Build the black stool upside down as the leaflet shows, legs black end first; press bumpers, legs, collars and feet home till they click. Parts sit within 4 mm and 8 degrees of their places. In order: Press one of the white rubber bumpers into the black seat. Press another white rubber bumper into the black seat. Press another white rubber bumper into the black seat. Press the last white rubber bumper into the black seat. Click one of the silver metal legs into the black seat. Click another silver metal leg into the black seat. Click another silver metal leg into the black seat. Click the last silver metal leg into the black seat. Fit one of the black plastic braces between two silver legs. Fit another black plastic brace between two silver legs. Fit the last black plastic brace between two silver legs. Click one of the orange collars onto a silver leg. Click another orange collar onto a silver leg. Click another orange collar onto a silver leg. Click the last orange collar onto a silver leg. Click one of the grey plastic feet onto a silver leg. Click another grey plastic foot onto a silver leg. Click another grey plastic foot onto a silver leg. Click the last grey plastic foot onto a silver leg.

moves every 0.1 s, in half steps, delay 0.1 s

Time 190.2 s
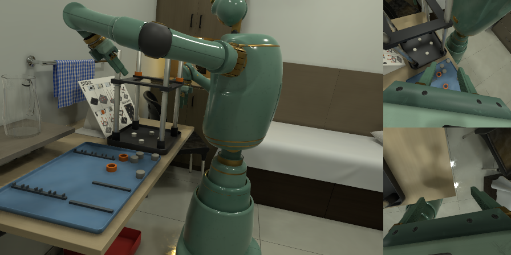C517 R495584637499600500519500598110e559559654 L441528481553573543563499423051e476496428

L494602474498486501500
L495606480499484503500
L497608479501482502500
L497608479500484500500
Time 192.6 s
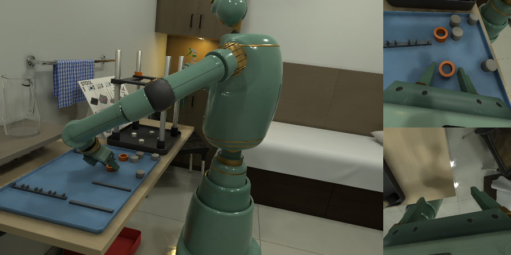C517 R495584637499600500519500598110e559559654 L439612466535574558587498450051e481533430

hold
L500498500500500500460
L500498500500500500460
L500500500500500500464
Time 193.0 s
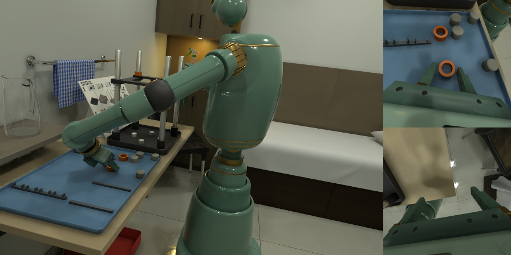C517 R495584637499600500519500598110e559559654 L439613466535574558587498450036e480533430

hold
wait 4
L500488500e500488496
L500474500e502480487
L501456502e507472480
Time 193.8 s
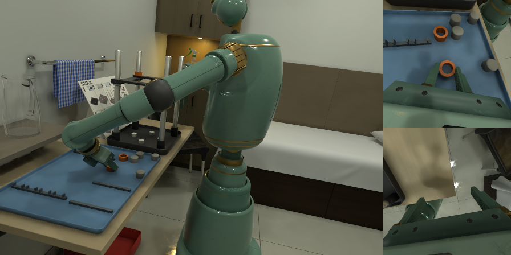C517 R495584637499600500519500598110e559559654 L439612466535574558587498450036e480532430

L499440505500498500500
L495424515
L494414525502496499500
L490406534502494499500
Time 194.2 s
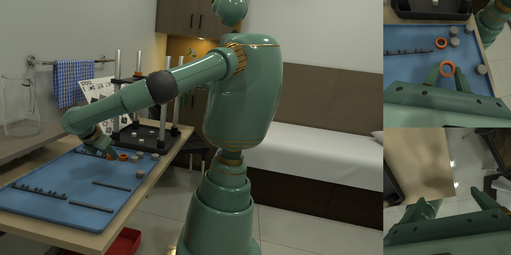C517 R495584637499600500519500598110e559559654 L439599468534574558587498451036e482525425

L488402542502492499500
L487402545500492500500
L487400545500494500500
L487400545502494499500
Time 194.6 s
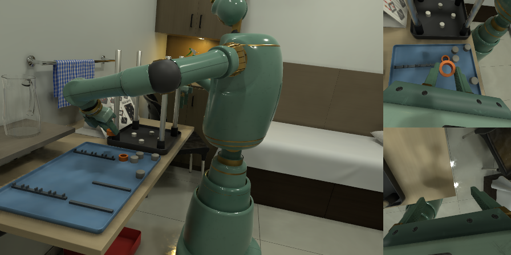C517 R495584637499600500519500598110e559559654 L436578476531574560590498456036e484517421

L487402545502492499500
L487400545500492500500
L487400545501492502500
L488400547503492501500
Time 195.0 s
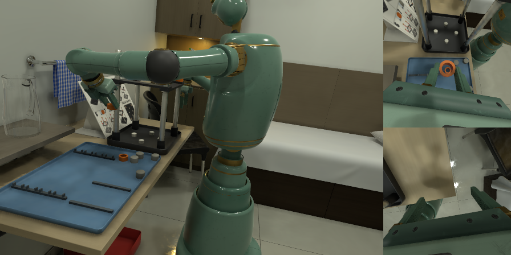C517 R495584637499600500519500598110e559559654 L433556486528574561592498461036e482511422

L488400547502492499500
L488400547500492500500e475462524
L488400547500494500500e478458525
L489402544502494499500
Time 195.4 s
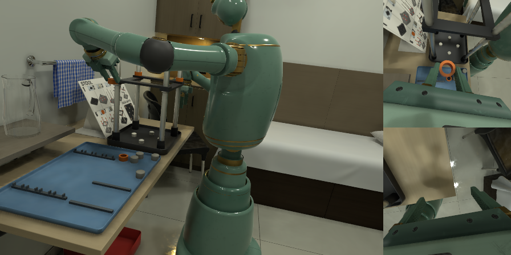C517 R495584637499600500519500598110e559559654 L429534496524574563594498467036e477504426

L489402544502492499500
L487400545500492500500
L488406547500492500500
L489424551501492502500
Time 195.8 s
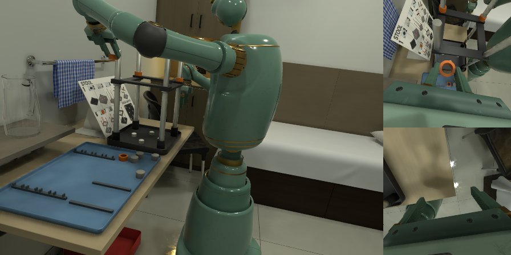C517 R495584637499600500519500598110e559559655 L426512506521574564596497472036e471494434

L487450552501492502500
L485480553500494500500
L485504553500494500500
L488510542
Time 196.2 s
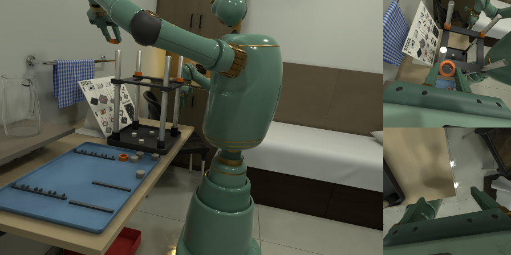C517 R495584637499600500519500598110e559559654 L423501518517575564597497477036e466488444

L492508526503496501500
L497504511
hold
hold
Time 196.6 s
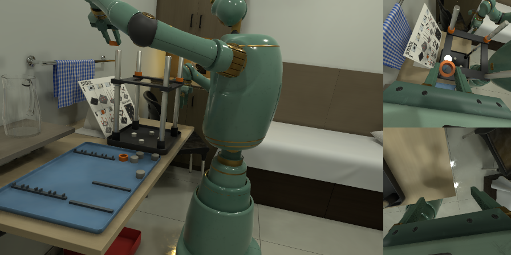C517 R495584637499600500519500598110e559559654 L420503524515574565598497480036e464489447

hold
hold
L502502508
L507504519
L510506532498500501500
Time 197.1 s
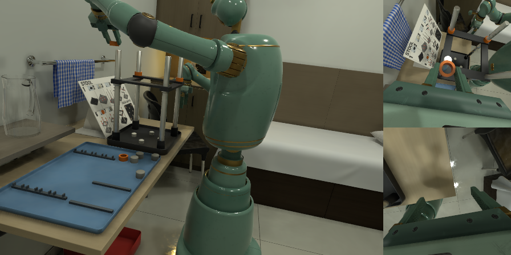C517 R495584637499600500519500598110e559559654 L421503526515574565598497480036e464489448

L511508538
L508512530
L506514518
L502512508
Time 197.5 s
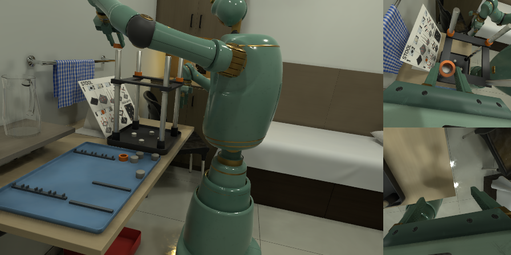C517 R495584637499600500519500598110e559559654 L423506532515575565598498480036e462490451

L501512502
L500510500
L500506500
L502502499
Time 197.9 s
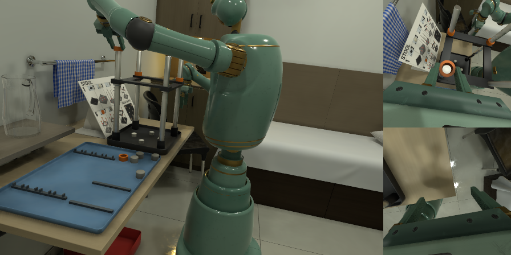C517 R495584637499600500519500598110e559559654 L423508533515575565598498480036e462492451

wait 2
L500500500
hold
L502506499
L502518499
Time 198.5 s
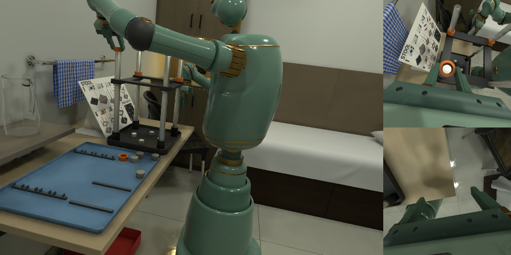C517 R495584637499600500519500598110e559559654 L423508533515575565598498480036e462492450

L500534500
L500548500
L502556499
L502560499
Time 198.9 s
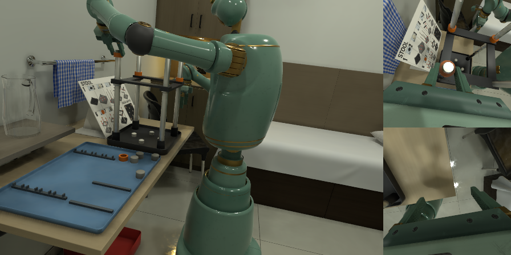C517 R495584637499600500519500598110e559559654 L423516533515575565598498480036e462496449

L500560500
L500558500
L502554499
L502552499
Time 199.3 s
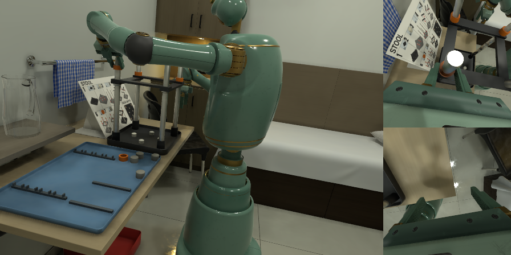C517 R495584637499600500519500598110e559559654 L423529533515575565598498480036e463503447

L500542500
L502532499
L502520499
L500526500
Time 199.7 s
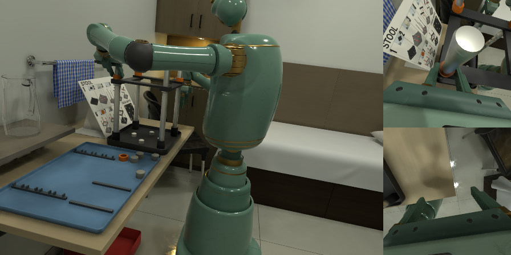C517 R495584637499600500519500598110e559559654 L423537533515574566598498480036e463508446

L500528500
hold
hold
hold
L500516500
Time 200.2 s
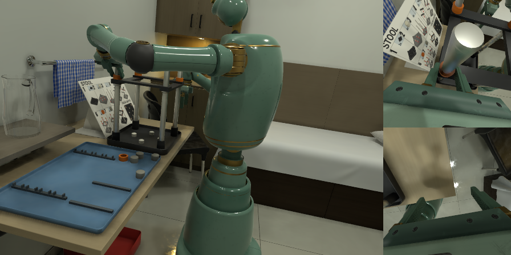C517 R495584637499600500519500598110e559559654 L423538533515573567598498480036e464509445

L500506500
L500500500
L500494500
L500492500
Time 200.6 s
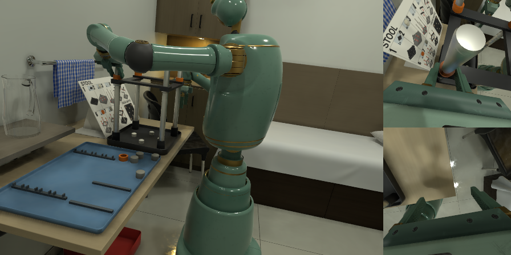C517 R495584637499600500519500598110e559559655 L423538533515574565598497480036e463508446

hold
hold
L502496499
L502498499500500500518
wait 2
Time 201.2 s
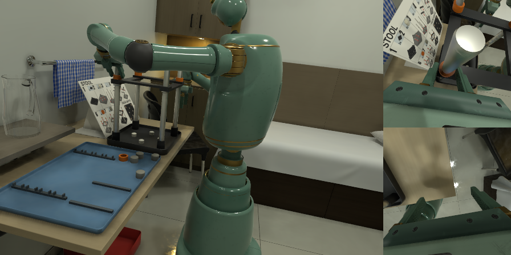C517 R495584637499600500519500598110e559559655 L423537533515574565598497481054e463508446

L500502500
L500500500
L500494496
L500484488
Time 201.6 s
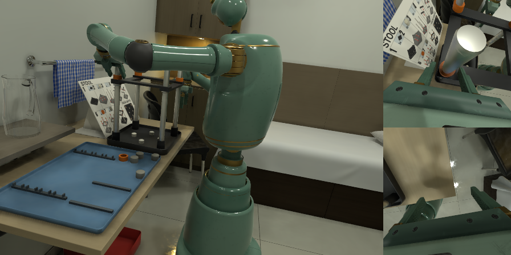C517 R495584637499600500519500598110e559559654 L423538533515575565598497481054e463508446

L496468474
L495458461500500500496
L499462447
L506478440
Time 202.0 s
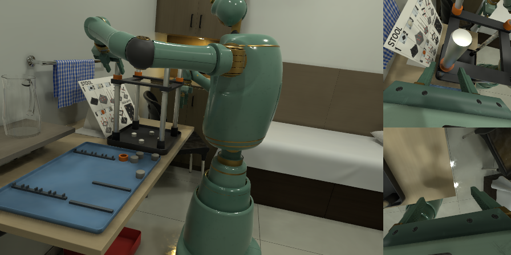C517 R495584637499600500519500598110e559559654 L422531528515575565598497481054e464505443

L517518443
L525556448
L526580454
L527592459500500500500
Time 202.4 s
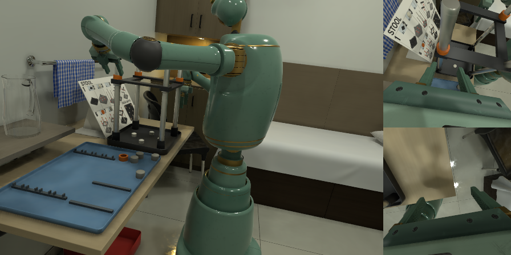C517 R495584637499600500519500598110e559559654 L426535515515574565598497481050e471506433

L526596461e536528462
L526596461
L528594460
L528596460
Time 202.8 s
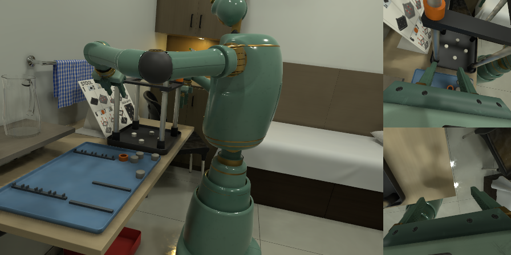C517 R495584637499600500519500598110e559559654 L432556507514574565598498481050e479513425

L526596461
L526596461
L527596463
L525594464
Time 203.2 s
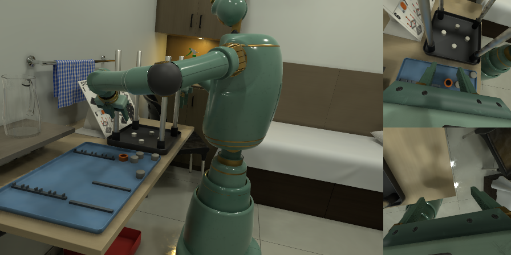C517 R495584637499600500519500598110e559559654 L438577498515574566598497481050e485520420

L522588471500498500500
L518580475
L512558486
L506536494
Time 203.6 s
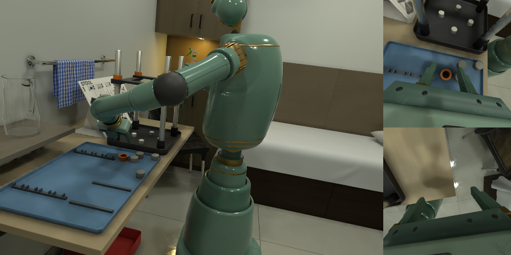C517 R495584637499600500519500598110e559559654 L443596492514574566598497482050e489526419

L502516499
hold
hold
hold
hold
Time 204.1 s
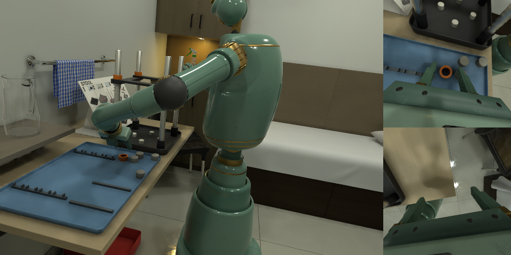C517 R495584637499600500519500598110e559559654 L443601491514574566598497482050e489528420

L502514499500500500492
L502532499
L502542499
L503540501
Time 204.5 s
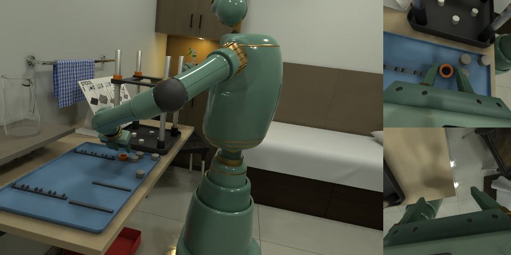C517 R495584637499600500519500598110e559559654 L444606491514574566598497482042e489530421

L503532501
L502522499
L502512499
hold
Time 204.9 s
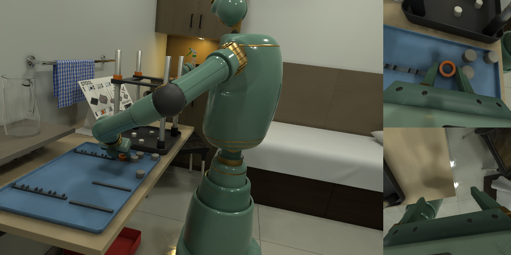C517 R495584637499600500519500598110e559559654 L444613491514574566598497482042e488534423

L500500500
L500498500500500500460
L500498500500500500460
L500500500500500500490
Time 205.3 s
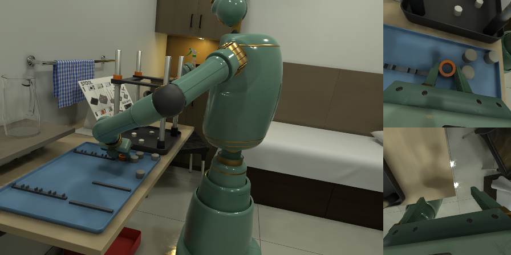C517 R495584637499600500519500598110e559559654 L444613491514574566598497482037e488534424

L500500500500500500490
L500498500500500500490
hold
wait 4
L502490499
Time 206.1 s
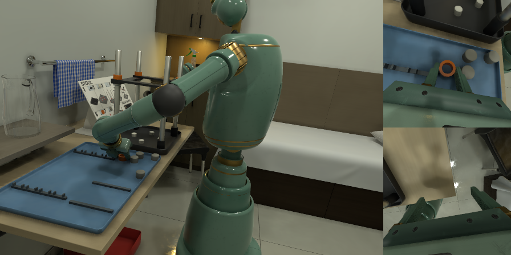C517 R495584637499600500519500598110e559559654 L444613491514574566598497482037e488534424

L500476500
L500456500
L501438502
L506422506500502500500e504458479
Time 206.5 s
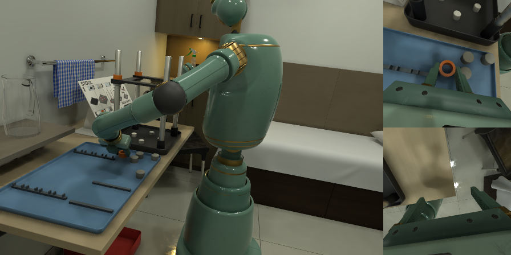C517 R495584637499600500519500598110e559559654 L444607491514574566598498482037e489531422

L513412511500504500500e506452478
L520404514500506500500
L524396516502508499500
L526394520502508499500
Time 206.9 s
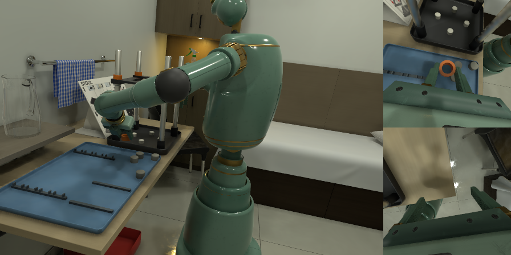C517 R495584637499600500519500598110e559559654 L446588493515575565598498480037e491521417

L527394519501508497500
L527394519501508497500
L526394520502508499500
L526394520500508500500
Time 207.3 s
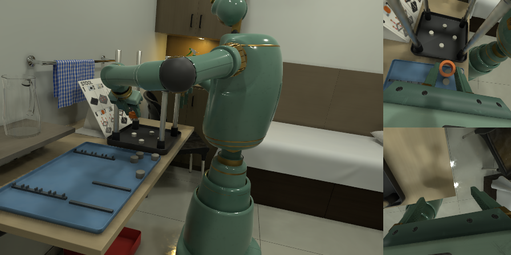C517 R495584637499600500519500598110e559559654 L452565497519574564597497475037e493514414

L527392519500508500500
L527392519502508499500
L527392521502508499500
L527394521502510499500
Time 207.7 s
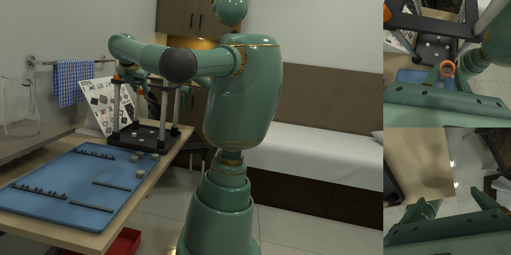C517 R495584637499600500519500598110e559559654 L457542501522575563595498469037e493508413

L526396520502508499500
L528392520502508499500e475468517
L528394520501508497500e471464522
L528402520501508497500e468464528
